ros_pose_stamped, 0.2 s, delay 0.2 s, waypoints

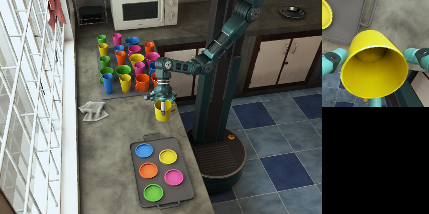R 266 -468 251, -17 5 -98, -96 22 18, 83, tips 0 -50 152, 43 25 152, -43 25 152. Base. Camera 1414 -756 1375, -70 17 -69, 22 98 1
pose: {position: {x: 0.2658, y: -0.4682, z: 0.2508}, orientation: {x: 0.619, y: -0.780, z: -0.072, w: 0.052}}
gripper: {position: 0.0833}
thumb: {thumb_x: 0.0000, thumb_y: -0.0499, thumb_z: 0.1523}
index: {index_x: 0.0430, index_y: 0.0248, index_z: 0.1522}
middle: {middle_x: -0.0435, middle_y: 0.0251, middle_z: 0.1520}
base: {forward: 0.0000, left: 0.0000, turn_left: 0.000}

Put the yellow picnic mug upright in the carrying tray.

pose: {position: {x: 0.2656, y: -0.4676, z: 0.2512}, orientation: {x: 0.619, y: -0.780, z: -0.071, w: 0.051}}
gripper: {position: 0.0693}
thumb: {thumb_x: 0.0000, thumb_y: -0.0429, thumb_z: 0.1517}
index: {index_x: 0.0339, index_y: 0.0198, index_z: 0.1512}
middle: {middle_x: -0.0335, middle_y: 0.0161, middle_z: 0.1503}
base: {forward: 0.1015, left: -0.0002, turn_left: -0.003}
